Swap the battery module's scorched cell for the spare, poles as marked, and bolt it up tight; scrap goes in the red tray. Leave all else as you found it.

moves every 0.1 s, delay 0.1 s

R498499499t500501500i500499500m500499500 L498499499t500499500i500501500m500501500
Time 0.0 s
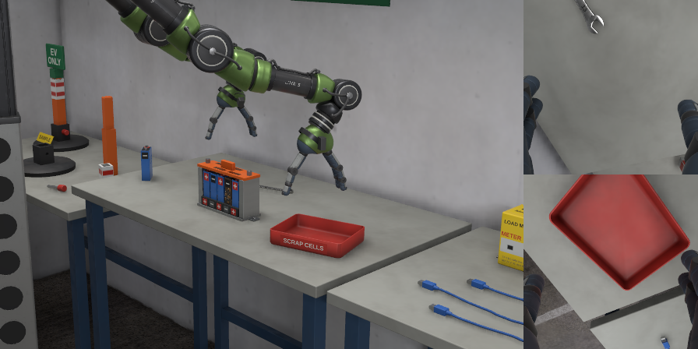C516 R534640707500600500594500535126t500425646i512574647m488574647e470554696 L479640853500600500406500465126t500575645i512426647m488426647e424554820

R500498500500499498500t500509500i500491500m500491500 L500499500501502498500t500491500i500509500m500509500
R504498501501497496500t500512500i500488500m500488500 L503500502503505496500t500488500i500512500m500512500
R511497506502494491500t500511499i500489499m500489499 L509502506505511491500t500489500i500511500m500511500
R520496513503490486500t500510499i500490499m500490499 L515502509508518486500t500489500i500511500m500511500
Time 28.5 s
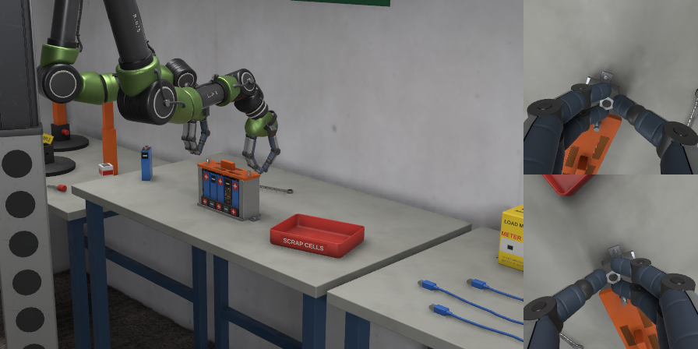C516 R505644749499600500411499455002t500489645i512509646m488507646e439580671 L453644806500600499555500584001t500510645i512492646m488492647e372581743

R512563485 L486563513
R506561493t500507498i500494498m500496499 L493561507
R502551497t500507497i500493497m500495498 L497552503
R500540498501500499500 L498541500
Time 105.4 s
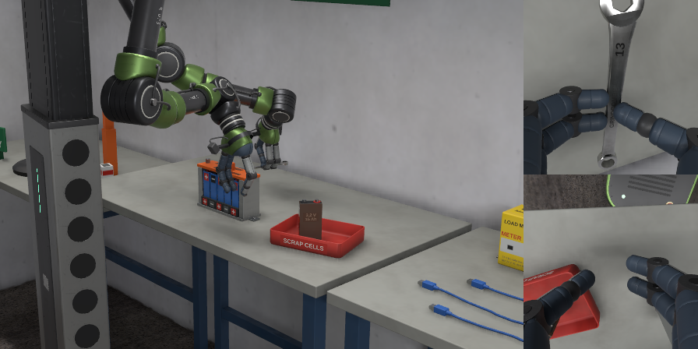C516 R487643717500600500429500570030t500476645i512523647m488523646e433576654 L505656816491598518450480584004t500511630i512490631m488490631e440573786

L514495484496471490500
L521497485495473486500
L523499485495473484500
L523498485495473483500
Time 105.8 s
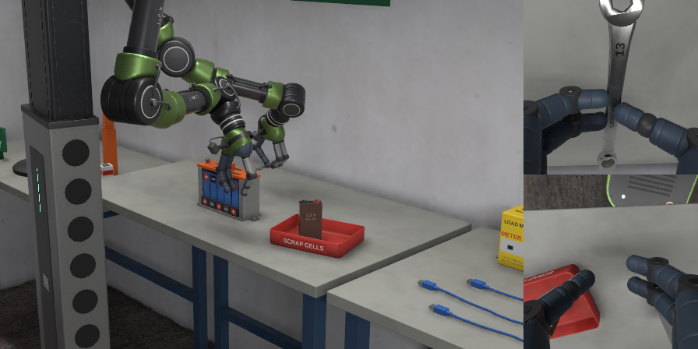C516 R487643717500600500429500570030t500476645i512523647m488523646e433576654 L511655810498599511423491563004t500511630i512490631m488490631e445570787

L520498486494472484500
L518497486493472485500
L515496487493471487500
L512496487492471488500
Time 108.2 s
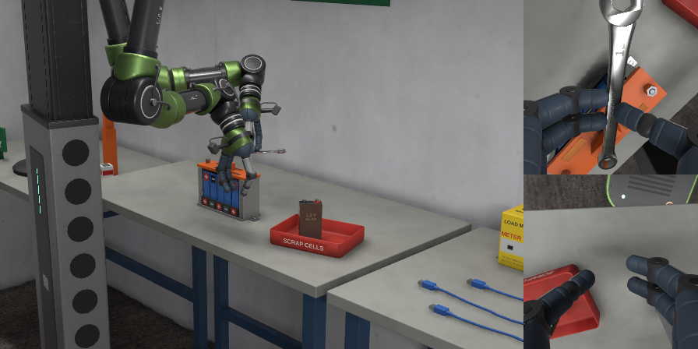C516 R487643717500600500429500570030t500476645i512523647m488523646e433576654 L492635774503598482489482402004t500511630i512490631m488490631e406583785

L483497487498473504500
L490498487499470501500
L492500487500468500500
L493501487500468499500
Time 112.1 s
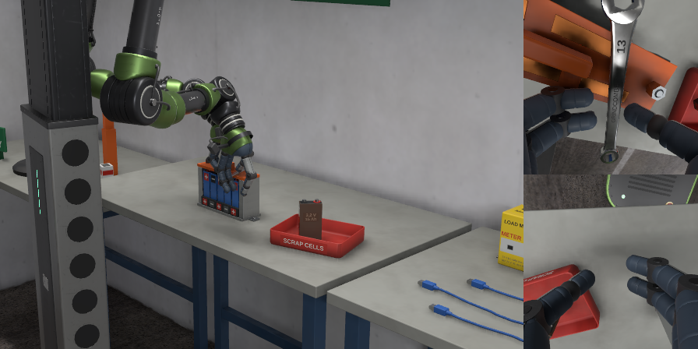C516 R486643717500600500429500570030t500476645i512523647m488523646e433577655 L483645763517598491587480454024t500520630i512477631m488481631e373581785

R492497519501495499500 L490460519501492502500i500504500
R488495529502492498500 L483459532501488503500
R485494539502490498500 L476463544501484503500
R483493546503488498500 L473468552501482503500
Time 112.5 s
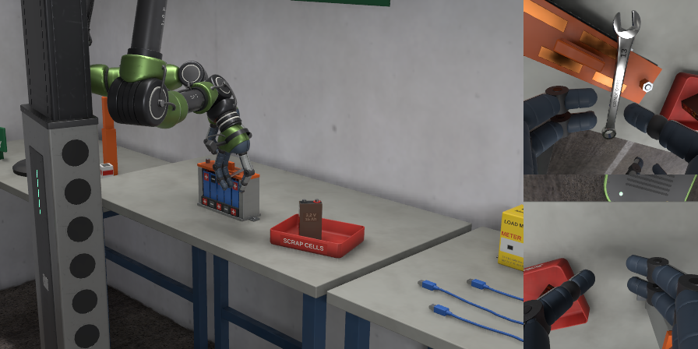C516 R484642724502600502424500565030t500476645i512523647m488523646e439578656 L479631770516598493591483463022t500520630i512481631m488481631e367579783

R482492549503487498500 L470472556502483504500
R482493546503487499500 L470475558502484504500
R485494539503489499500 L470476559501484504500
R489495530502492500500 L470477559501484504500
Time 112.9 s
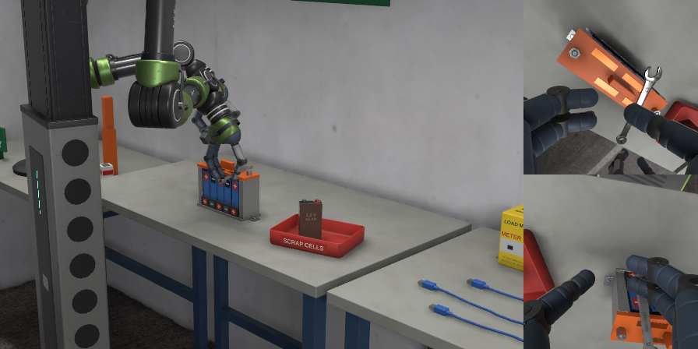C516 R478640741504600505415500553030t500476645i512523647m488523646e447581664 L469622790513599497597487482022t500520630i512481631m488481631e362577773

R492496520502495500500 L470477559501485504500
R495498511501497500500 L469477558501485504500
L470477559501485504500
R499500501 L469478559501485504500
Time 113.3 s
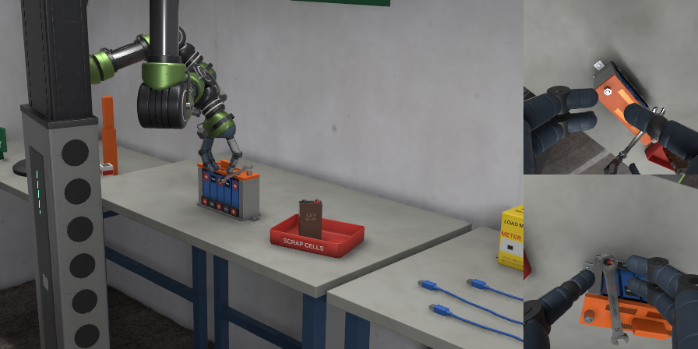C516 R475639748504600507412500548030t500476645i512523647m488523646e448582667 L459614810509600499600491501022t500520630i512481631m488481631e368577762

L470480560501484504500
L470486560500482504500
L471495558500481505500
L475507549499482505500
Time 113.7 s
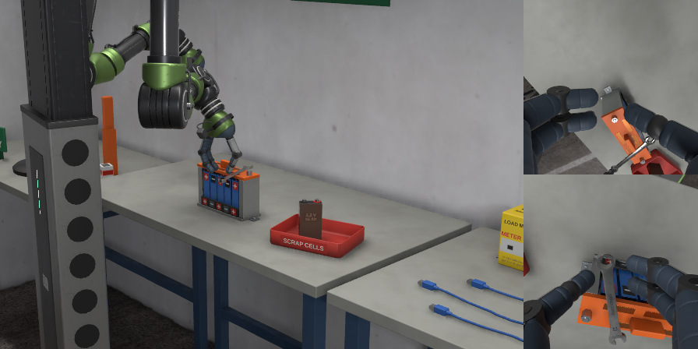C516 R475639748504600507412500547030t500476645i512523647m488523646e448582667 L449607831505600501598495521022t500520630i512481631m488481631e382580762

L482519536500484504500
L489524521500488503500
L494522510500493502500
L497514503500496501500
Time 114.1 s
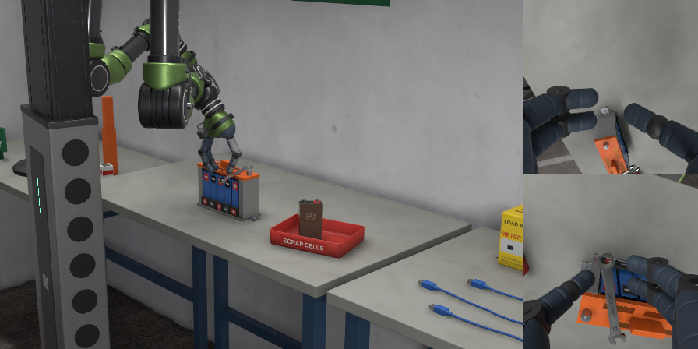C516 R476639748504600507412500547030t500476645i512523647m488523646e448582667 L443613843501600500593500538022t500520630i512481631m488481631e386581764

hold
L500502499
hold
hold
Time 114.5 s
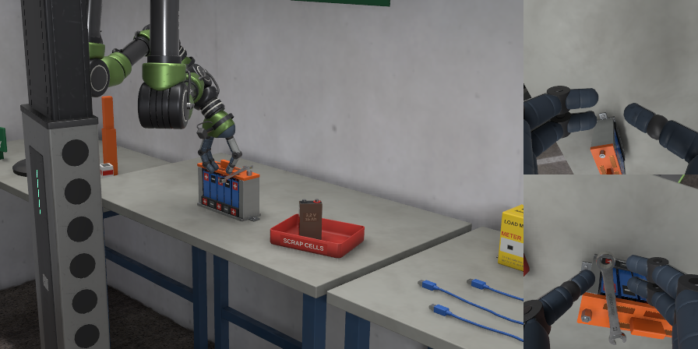C516 R475639748504600507412500547030t500476645i512523647m488523646e448582667 L443616843500600500592500540022t500520630i512481631m488481631e385581764

hold
R501503499499499500500
R501506498498499501500
R502512497
R501516498
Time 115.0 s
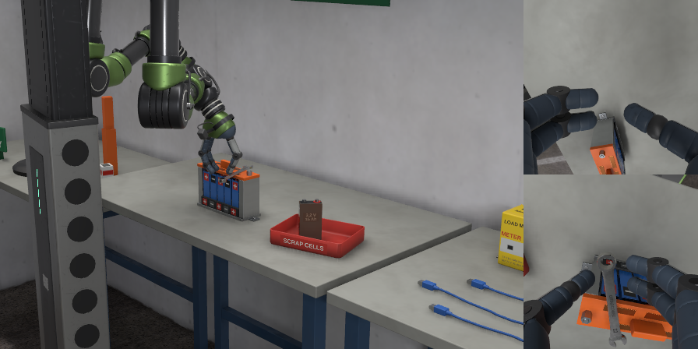C516 R476640748503600506412500547030t500476645i512523647m488523646e448582668 L443616843500600500592500540022t500520630i512481631m488481631e385581764

R501516498499500500500
R500513499
hold
hold
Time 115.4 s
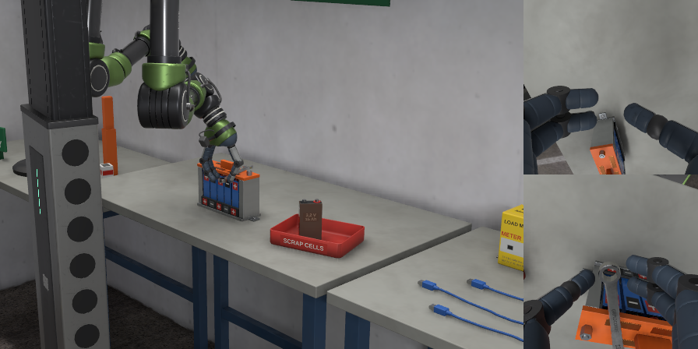C516 R476645747503600504412500547030t500476645i512523647m488523646e448582668 L443616843500600500592500540022t500520630i512481631m488481631e385581764

hold
hold
R500500499
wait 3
Rt500504500i500496500m500496500
Rt500505500i500495500
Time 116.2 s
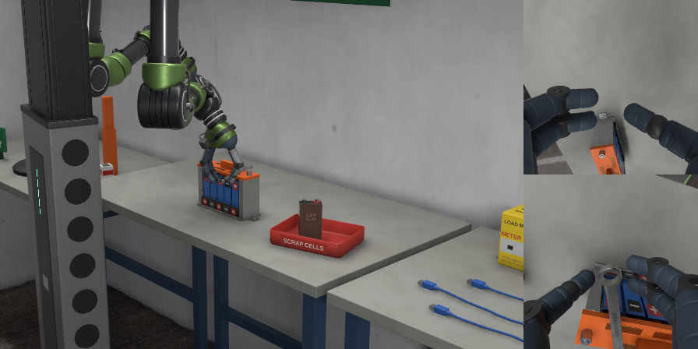C516 R476646747503600504412500547028t500477645i512522647m488522646e448582668 L443616843500600500592500540022t500520630i512481631m488481631e385581764

Ri500495500m500496500
Rt500505500i500495500m500496500
Rt500505500i500495500m500496500
Rt500505500i500495500m500496500
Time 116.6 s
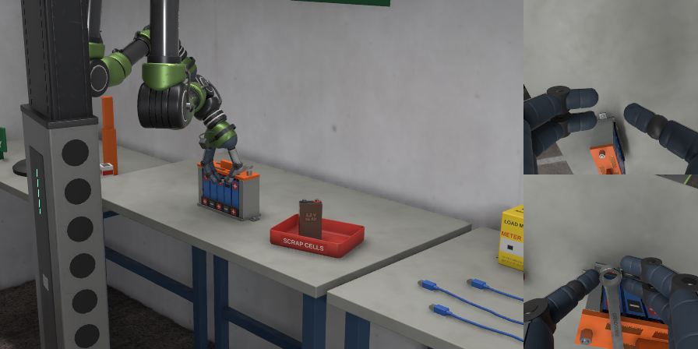C516 R476646747503600504412500547017t500483645i512516647m488517646e448582668 L443616843500600500592500540022t500520630i512481631m488481631e385581764

Rt500505500i500495500m500496500
Rt500499500i500500499m500496500
Rt500505498i500495498m500496499
Rt500516492i500487494m500489495
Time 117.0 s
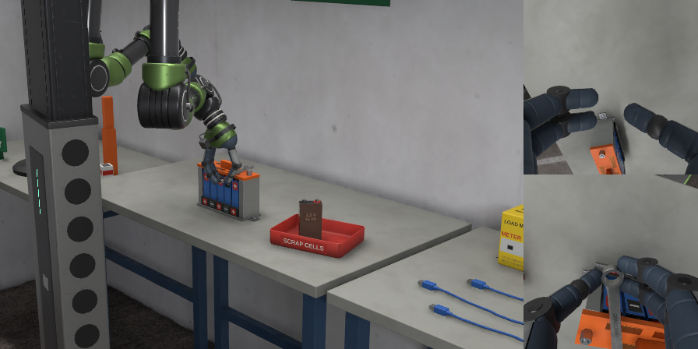C516 R476646747503600504412500547013t500484646i512515647m488515647e448582668 L443616843500600500592500540022t500520630i512481631m488481631e385581764

Rt500527486i500480491m500482491
Rt500527485i500479491m500479490
Rt500520490i500484493m500482492
R499497499t500516492i500487495m500484493
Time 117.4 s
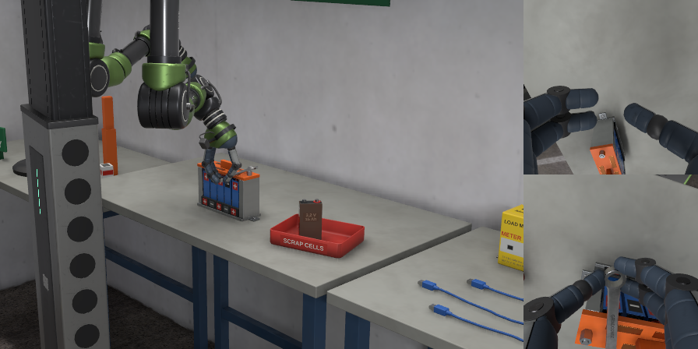C516 R476646747503600504412500547008t500488644i512512646m488515646e448582668 L443616843500600500592500540022t500520630i512481631m488481631e385581764

R499495499
R499493499501500500500
R500492499502500499500
R500492499503500499500
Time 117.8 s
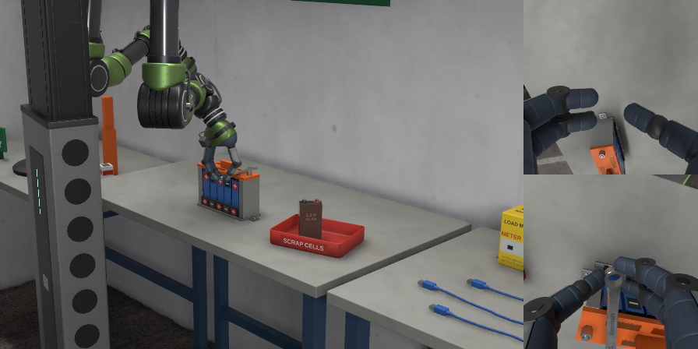C516 R476644747503600505412500547008t500488644i512512646m488515646e448582667 L443616843500600500592500540022t500520630i512481631m488481631e385581764

R499491498504500498500
R499491498504500498500
R499491499504500498500t500518491i500486494m500482492
R499492500t500520490i500484493m500480491
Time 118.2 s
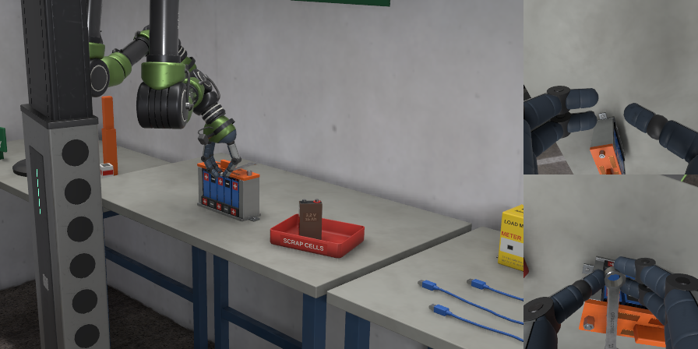C516 R476641747505599510412500547008t500488644i512512646m488515646e448581664 L443616843500600500592500540022t500520630i512481631m488481631e385581764

R499494500t500523488i500482492m500478490
Rt500524487i500481491m500477489
hold
R500499499
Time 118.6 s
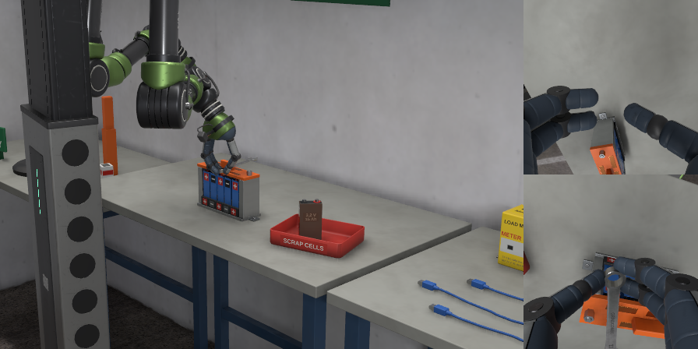C516 R476640747505599511412500547008t500488644i512511645m488515646e448581664 L443616843500600500592500540022t500520630i512481631m488481631e385581764

hold
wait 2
R501496501500504500500
R503492504501509500500
R508489511501515500500
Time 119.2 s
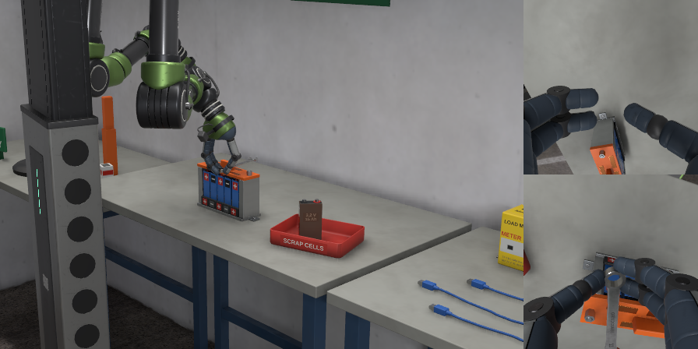C516 R477639747506599510413500549008t500488644i512511645m488515646e448581665 L443616843500600500592500540022t500520630i512481631m488481631e385581764

R513488518501519500500
R516490526504522500500i500482492m500476488
R518493532507523499500
R521496539512524498500
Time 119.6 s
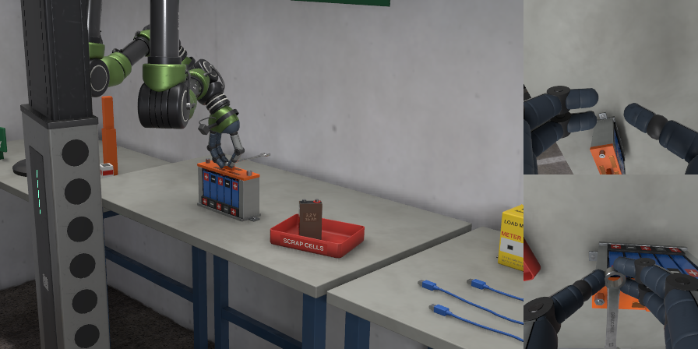C516 R481635754508599512426498567008t500488644i512511645m488515646e448583676 L443616843500600500592500540022t500520630i512481631m488481631e385581764

R524497544515525498500
R526497546516527499500
R526497544516528500500
R526498541515529502500
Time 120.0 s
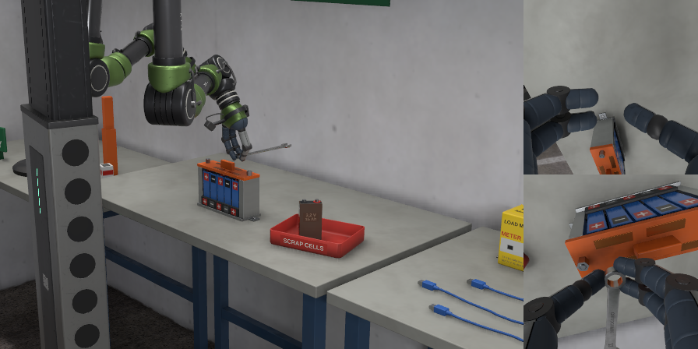C516 R490635770515596525450486585008t500488644i512511645m488515646e451584689 L443616843500600500592500540022t500520630i512481631m488481631e385581764

R525498538515529503500
R524498535514529504500
R523499532513529504500
R521499529511529505500
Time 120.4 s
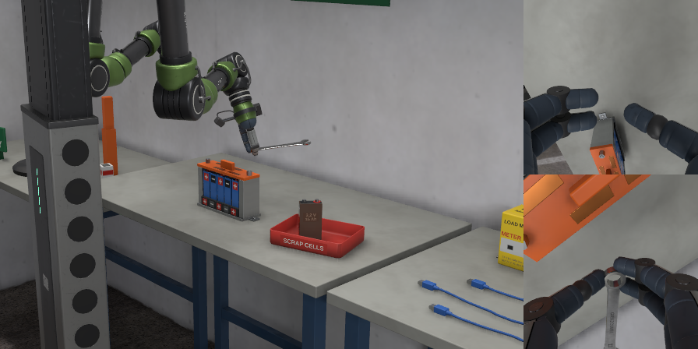C516 R499634783522591534483469594008t500488644i512511645m488515646e456583701 L443616843500600500592500540022t500520630i512481631m488481631e385581764

R519500526510530506500
R518500523509530508500
R516500520509530508500
R515500518507531509500
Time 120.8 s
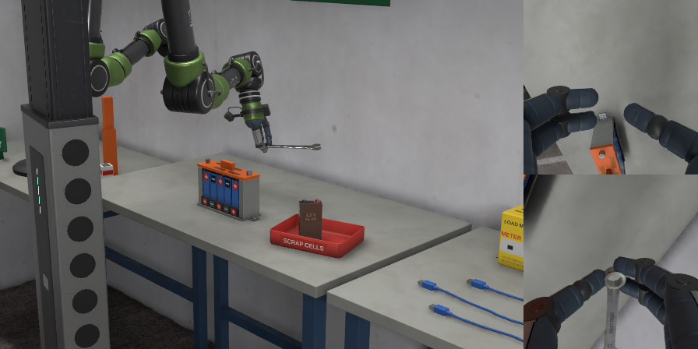C516 R506635793528589536519458589008t500488644i512511645m488515646e461580710 L443616843500600500592500540022t500520630i512481631m488481631e385581763

R513500515505531509500t500523488i500482493m500475487
R512500512504531510500
R511499510502530510500
R510499507501530510500
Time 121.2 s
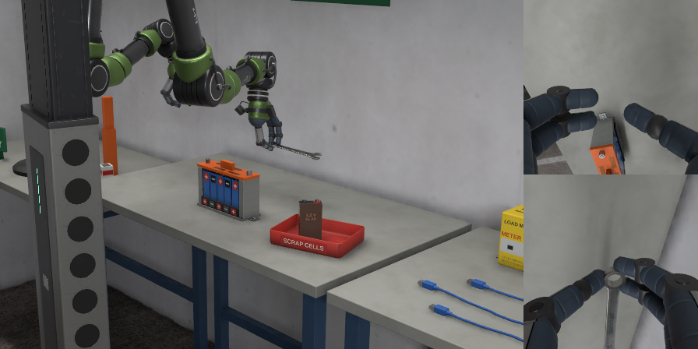C516 R511635798531590530555457572008t500488644i512511646m488514646e466577717 L443616843500600500592500540022t500520630i512481631m488481631e385581763

R509499505499530511500
R507500502498531511500
R505499500496531511500
R504499497494530511500
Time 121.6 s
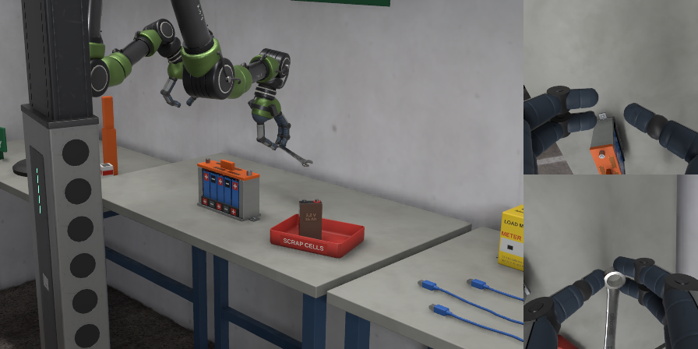C516 R514635800528594518582467547008t500488644i512511646m488514646e471574723 L443616843500600500592500540022t500520630i512481631m488481631e385581763

R503498495493529511500
R501498492491529511500
R500497489490529511500
R499497487489529510500
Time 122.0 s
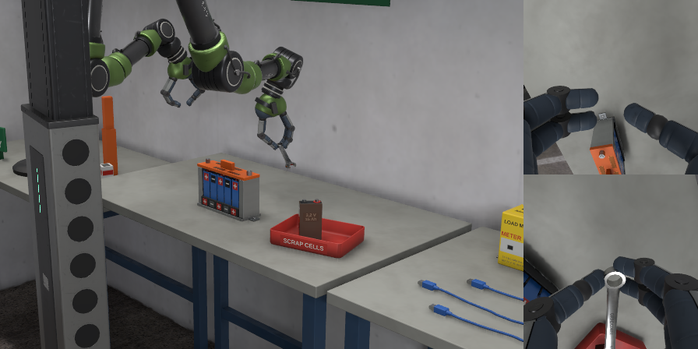C516 R515635798518598501597482517008t500488644i512511646m488514646e477570728 L443616843500600500592500540022t500520630i512481631m488481631e385581763

R499499488489529509500
R504504497493530506500
R509510507496531503500
R511516512499532501500
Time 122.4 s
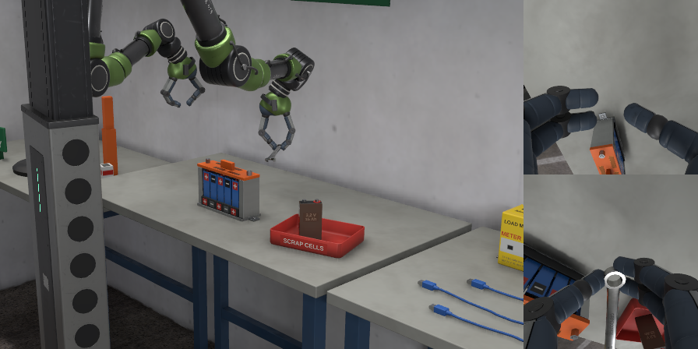C516 R515636795506599486598492483008t500488644i512511646m488514646e481567730 L443616843500600500592500540022t500520630i512481631m488481631e385581763

R509519511499530500500
R505518506500522499500
R502515502500512499500
R500509499
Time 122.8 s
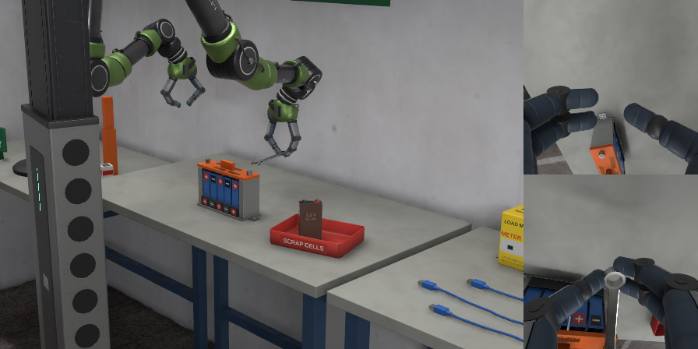C516 R519642799501599483587491452008t500488644i512511646m488514646e484565732 L443616844500600500592500540022t500520630i512481631m488481631e385581763

Rt500518492i500487495m500479489
Rt500515494i500489496m500481490
hold
hold
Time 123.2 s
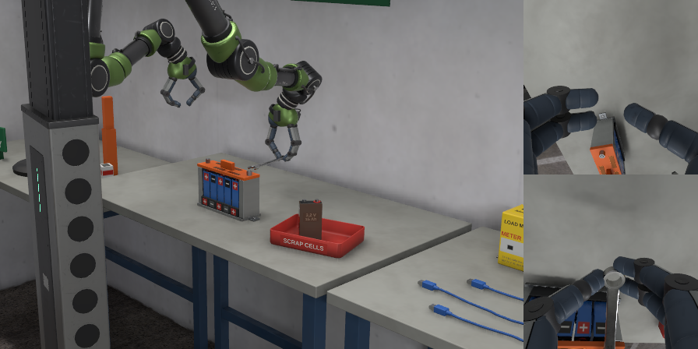C516 R519644799501599484586491450008t500487645i512511646m488514645e484565732 L443616843500600500592500540022t500520630i512481631m488481631e385581763

hold
hold
hold
R500498498
hold
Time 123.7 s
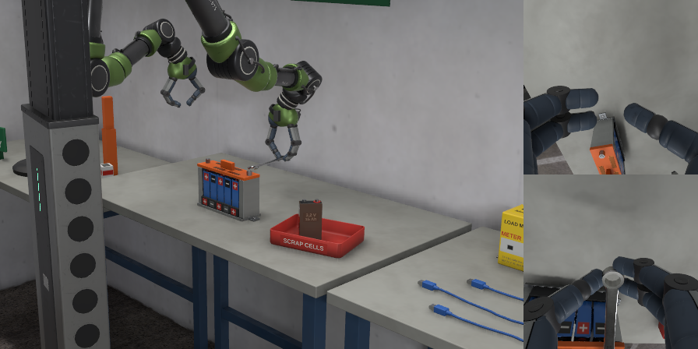C516 R519644799501599484586491451008t500487645i512511646m488513645e484565732 L443616843500600500592500540022t500520630i512481631m488481631e385581763

hold
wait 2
R498500497502500502500
R497500494505499503500
R497501492506499505500
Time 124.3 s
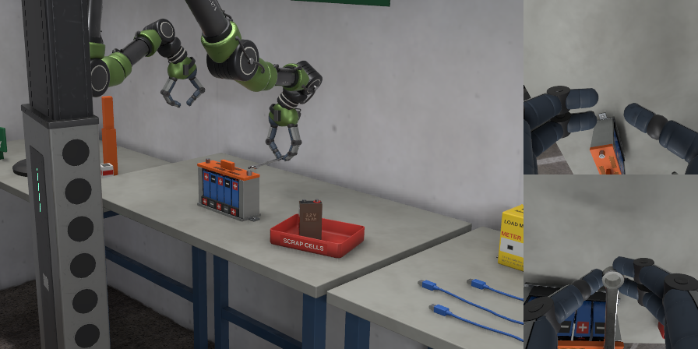C516 R519644799500599485587493450008t500487645i512511646m488513645e484566730 L443616843500600500592500540022t500520630i512481631m488481631e385581763

R497501491506499504500
R498500493t500518492i500490496m500483492
R498500493t500520490i500488495m500481490
R499499494t500523488i500486494m500479489
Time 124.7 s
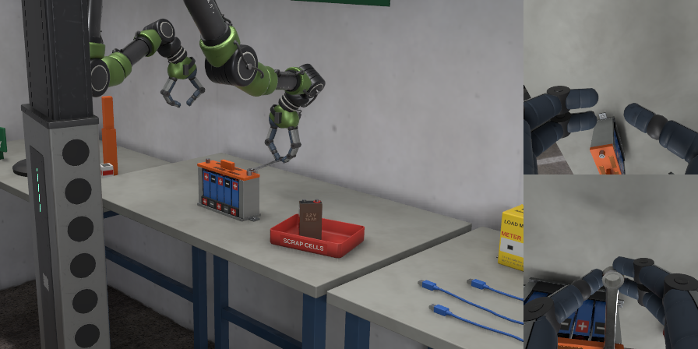C516 R518645796496600491587499451008t500487645i512511646m488513645e483569727 L443616843500600500592500540022t500520630i512481631m488481631e385581763

R499499493499501500500t500525486i500484493m500477488
R499499492499502500500
R499499491t500524487
R498499491500502500500
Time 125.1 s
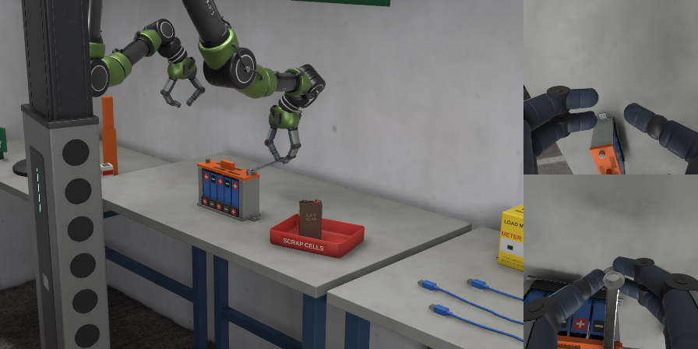C516 R517645794496599491587499450008t500487644i512511646m488514645e482570725 L443616843500600500592500540022t500520630i512481631m488481631e385581763

R498499492
R497499493
R498499494
hold
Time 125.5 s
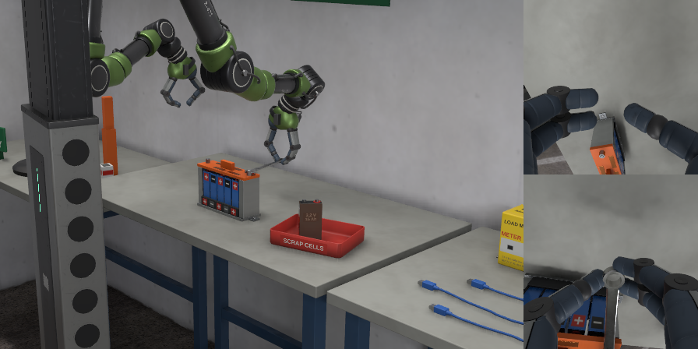C516 R517644792496600491586499449008t500487644i512511646m488514645e480572722 L443616843500600500592500540022t500520630i512481631m488481631e385581763

R499499497
hold
hold
R500499497500501501500
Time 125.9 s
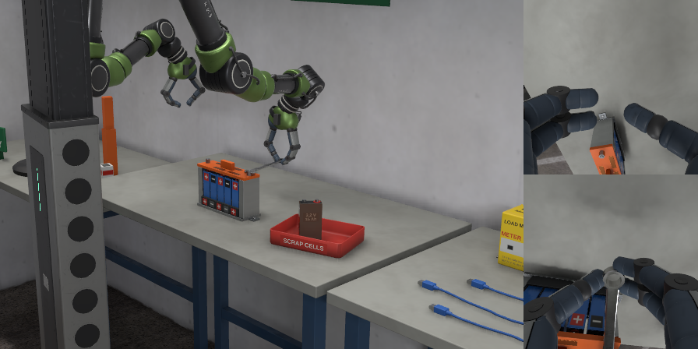C516 R517644791496600491586499449008t500487644i512511646m488514645e480572722 L443616844500600500592500540022t500520630i512481631m488481631e385581763

R505500494500506501500
R511500489500512501500
R518500482500519500500
R521499476500524500500
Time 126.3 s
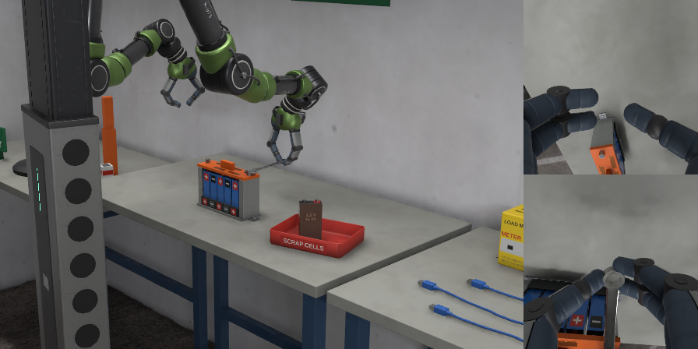C516 R520645789494599492579500439008t500487644i512511646m488514645e480573719 L443616844500600500592500540022t500520630i512481631m488481631e385581763

R522499471500527500500
R521499468500528500500
R518500466500528500500
R516499465500528500500
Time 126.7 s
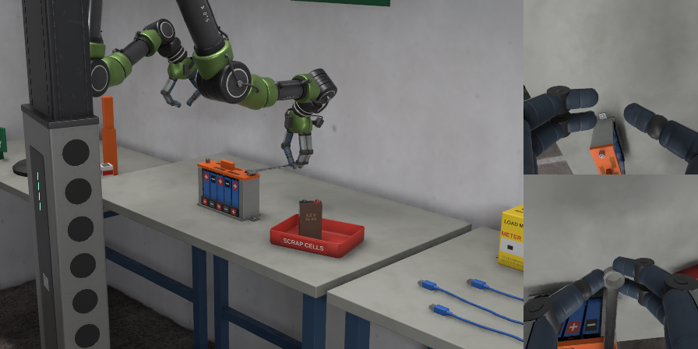C516 R528645779492599494555500417008t500487644i512511646m488514645e478577710 L443616843500600500592500540022t500520630i512481631m488481631e385581763

R512499464499528500500
R510499463499528500500
R506500462500528500500
R504500461500528500500
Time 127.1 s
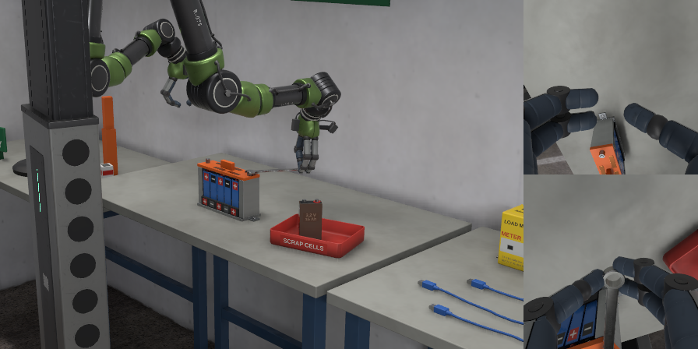C516 R532645766490599497524500403008t500487644i512511646m488514645e471580701 L443616843500600500592500540022t500520630i512481631m488481631e385581763

R500500461500528500500
R497499462500528500500
R494499463500528500500
R491499463500528500500
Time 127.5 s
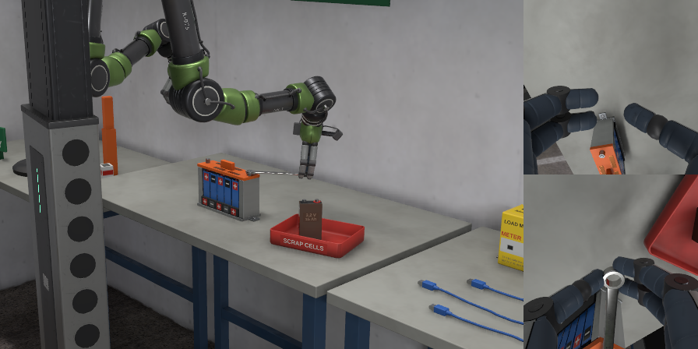C516 R531645753489599501490500400008t500487644i512511646m488514645e461583692 L443616843500600500592500540022t500520630i512481631m488481631e385581763

R488500463499528500500
R485500464499527500500
R482500466500527500500
R480500468500527500500
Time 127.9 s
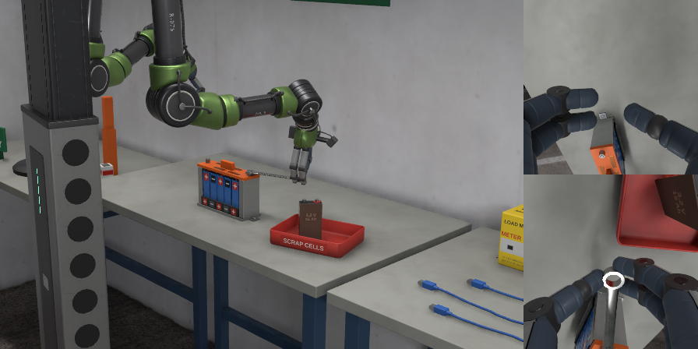C516 R527645741490599504458499409008t500487644i512511646m488513645e447584685 L443616843500600500592500540022t500520630i512481631m488481631e385581763

R477500469500527500500
R475500471500526500500
R475500475500524500500
R478500479500520500500
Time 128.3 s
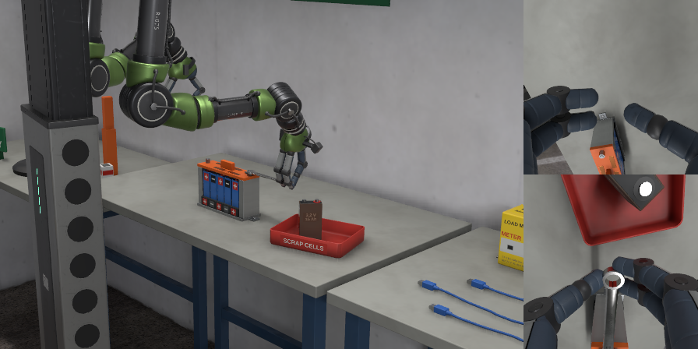C516 R519645732492599507431500427008t500487644i512510646m488513645e433582679 L443616843500600500592500540022t500520630i512481631m488481631e385581764

R485500486499513500500
hold
hold
hold
